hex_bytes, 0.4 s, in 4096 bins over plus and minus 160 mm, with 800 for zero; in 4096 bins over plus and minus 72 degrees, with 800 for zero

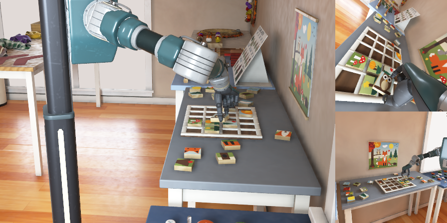R 204 514 1539, 7 100 -4, 43 0 90, 33, tips 15 14 125, 15 79 125, 6 45 63, -10 42 56, -22 42 51. Base. Camera 589, 0 31 95, 100 0 0

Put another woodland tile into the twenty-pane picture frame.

90EC537F58627DBBA6D14800800800800800800800800800800800800800800800800800800
